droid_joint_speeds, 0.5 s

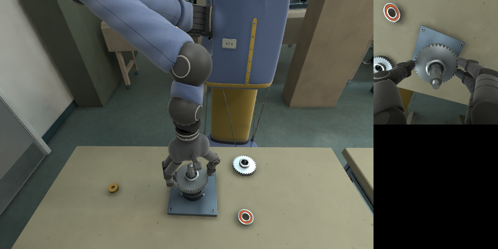R joints 120 26 -123 100 -67 22 -132, 789 -133 112, 0 0 -100, 39 -92 0, 97, tips 0 -61 177, 15 58 178, -15 59 178. Torso joints 612. Base. Camera 1139 -41 649, -72 -19 -67, -19 98 -7

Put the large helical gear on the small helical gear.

[-0.01, 0.00, 0.00, 0.00, 0.00, -0.01, 0.00, 0.34, 0.000, -0.074, 0.009, 0.000, 0.060, 0.006, 0.000, 0.063, 0.006, -0.001, 0.000, 0.000, 0.000]
